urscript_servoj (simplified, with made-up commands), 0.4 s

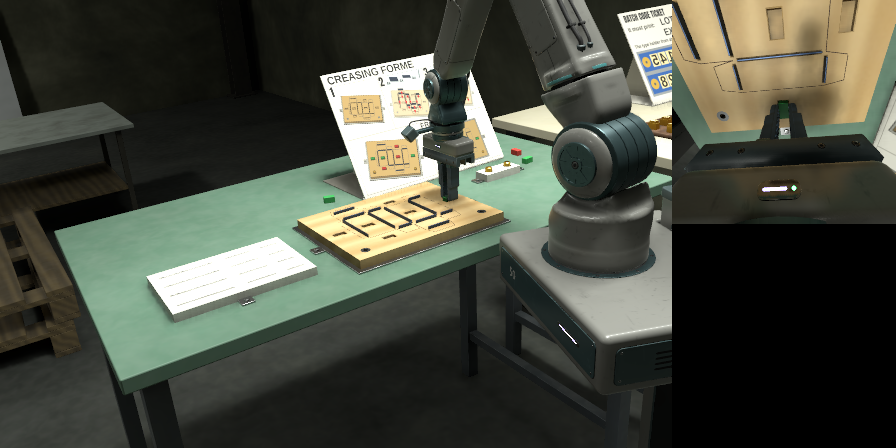R joints 66 24 -8 126 6 31 -99, 178 -380 37, 0 0 -100, 36 -93 0, 13. Torso joints 518. Base. Camera 554 857 517, -10 -92 -38, -98 15 -10
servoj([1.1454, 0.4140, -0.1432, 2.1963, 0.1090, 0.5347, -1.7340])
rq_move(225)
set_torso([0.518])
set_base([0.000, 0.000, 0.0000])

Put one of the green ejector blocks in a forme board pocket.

rq_move(199)
set_base([0.000, 0.000, 0.0003])
